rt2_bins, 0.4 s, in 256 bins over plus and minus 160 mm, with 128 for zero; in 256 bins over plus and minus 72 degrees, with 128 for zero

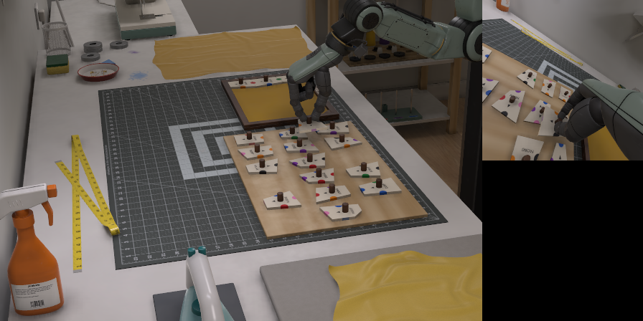R 527 -161 77, 1 1 -100, 70 -72 -1, 0, tips 19 42 148, 22 68 150, 8 55 76, -13 51 67. Base. Camera 1790 1010 795, -60 -67 -44, -73 68 -5

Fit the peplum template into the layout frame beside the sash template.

0 97 44 128 127 128 78 255 128 128 128 128 128 128 128 128 128 128 128 128 128 128 128
